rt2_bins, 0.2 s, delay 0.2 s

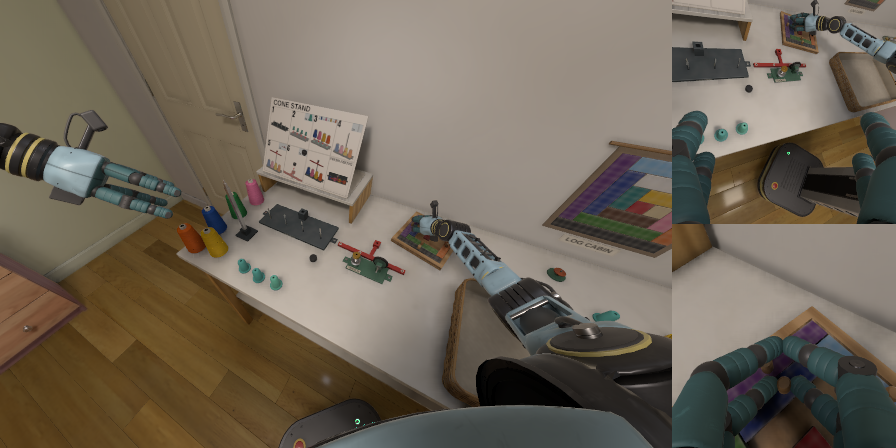R 617 -531 49, 78 -13 -62, -17 -99 0, 0, tips 19 -7 130, 19 6 130, -19 12 131, -19 -12 131. L 523 175 435, 2 -74 -68, -82 -40 41, 112, tips 19 66 131, 19 -66 131, -19 -66 131, -19 66 131. Base. Camera 130 -25 698, 65 -21 -73, -31 -95 0

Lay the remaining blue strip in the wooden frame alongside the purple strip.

0 128 128 128 128 128 128 255 128 128 128 128 128 128 128 128 128 128 128 128 128 128 128 128 128 128 0 128 128 128 128 128 128 128 128 128 128 128 128 128 128 128
